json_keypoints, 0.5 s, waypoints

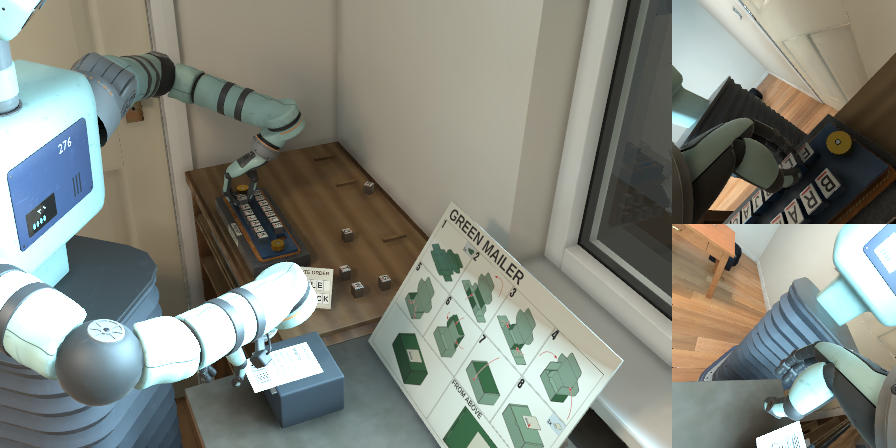R 361 -54 113, -3 -2 -100, -100 6 3, 30, tips 12 18 104, 21 61 106, 5 61 105. L 161 489 79, -1 0 -100, 78 63 -1, 14, tips 13 -25 104, 21 -51 105, 6 -51 106. Base. Camera 769 -801 933, -24 80 -55, 96 29 0
{"right": {"points": [364.6, -51.9, 232.8, 386.0, -55.3, 112.2, 336.1, -52.4, 113.6], "thumb": [12.3, 18.1, 104.3], "index": [20.5, 60.8, 105.6], "middle": [5.2, 60.6, 104.9]}, "left": {"points": [162.9, 488.8, 198.9, 174.6, 499.4, 78.8, 148.2, 478.1, 79.1], "thumb": [12.5, -24.7, 103.8], "index": [20.7, -51.3, 105.3], "middle": [6.1, -51.3, 105.5]}, "base": [0.0, 0.0, 0.000]}

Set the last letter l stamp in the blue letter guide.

{"right": {"points": [364.7, -52.0, 232.8, 386.3, -55.3, 112.1, 335.9, -52.4, 113.6], "thumb": [12.4, 18.2, 104.3], "index": [20.6, 60.2, 105.6], "middle": [5.2, 61.1, 104.9]}, "left": {"points": [162.1, 488.1, 188.1, 168.5, 493.8, 68.0, 152.9, 481.3, 68.2], "thumb": [13.6, -39.6, 98.9], "index": [18.6, -43.7, 102.8], "middle": [5.0, -44.1, 102.3]}, "base": [0.0, -0.1, -0.001]}
